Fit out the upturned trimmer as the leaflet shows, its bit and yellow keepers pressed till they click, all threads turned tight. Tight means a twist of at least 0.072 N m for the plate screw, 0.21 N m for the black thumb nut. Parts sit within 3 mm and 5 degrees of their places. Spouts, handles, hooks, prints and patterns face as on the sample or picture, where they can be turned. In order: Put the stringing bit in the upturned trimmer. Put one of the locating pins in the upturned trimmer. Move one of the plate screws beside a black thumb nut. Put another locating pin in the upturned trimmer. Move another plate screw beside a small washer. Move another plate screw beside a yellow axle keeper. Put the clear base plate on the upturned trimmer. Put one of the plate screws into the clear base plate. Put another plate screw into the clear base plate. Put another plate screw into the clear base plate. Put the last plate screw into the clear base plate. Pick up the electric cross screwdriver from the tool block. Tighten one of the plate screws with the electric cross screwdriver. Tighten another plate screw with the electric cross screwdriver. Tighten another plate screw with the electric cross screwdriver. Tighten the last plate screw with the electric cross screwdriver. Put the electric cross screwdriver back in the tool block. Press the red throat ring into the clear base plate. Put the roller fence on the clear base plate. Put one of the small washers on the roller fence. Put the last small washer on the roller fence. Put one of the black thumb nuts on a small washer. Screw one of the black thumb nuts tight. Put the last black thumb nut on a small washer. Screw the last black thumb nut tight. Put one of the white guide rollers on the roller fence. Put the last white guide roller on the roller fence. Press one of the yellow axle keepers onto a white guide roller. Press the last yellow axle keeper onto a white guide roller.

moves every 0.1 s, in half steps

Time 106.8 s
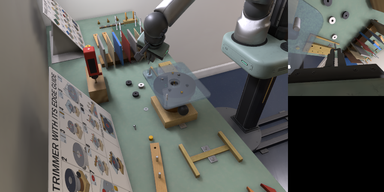C541 R502626448492584553415466540008e576530452

R526470472524476491500
R527472471526476489500
R530474467526476489500
R529478465524476491500
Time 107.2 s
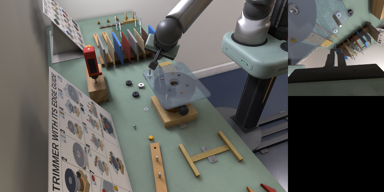C541 R508619442486573567407468517008e581531447

R529480462526476492500
R530484460527478491500
R531486456526476489500
R531490456524476491500
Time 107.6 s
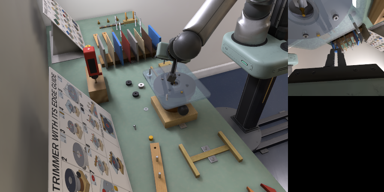C541 R515615432478560577404474493008e586534440

R531492456526478492500
R530496455528478493500
R529498452528476493500
R528500451528476493500
